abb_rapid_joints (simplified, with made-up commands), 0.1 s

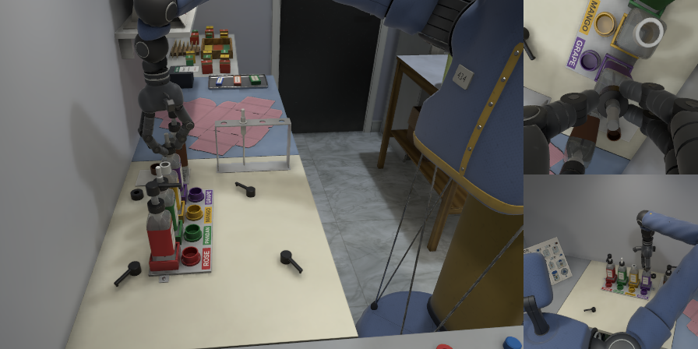R joints 111 37 -116 90 -78 18 130, 840 -276 190, -3 1 -100, 98 20 -3, 23, tips 0 -24 175, 15 19 177, -15 25 178. Torso joints 688. Base. Camera 848 684 710, -22 -80 -55, -96 26 0
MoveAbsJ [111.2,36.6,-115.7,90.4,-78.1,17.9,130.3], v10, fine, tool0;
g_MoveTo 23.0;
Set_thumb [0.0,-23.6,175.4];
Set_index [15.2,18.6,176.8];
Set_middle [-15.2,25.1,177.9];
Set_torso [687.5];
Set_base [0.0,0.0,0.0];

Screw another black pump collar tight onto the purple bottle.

MoveAbsJ [112.1,36.3,-117.4,90.6,-77.0,18.1,132.7], v80, fine, tool0;
g_MoveTo 9.6;
Set_thumb [0.0,-21.2,174.4];
Set_index [15.2,17.6,176.3];
Set_middle [-15.2,22.6,176.9];
Set_base [0.0,0.1,0.0];
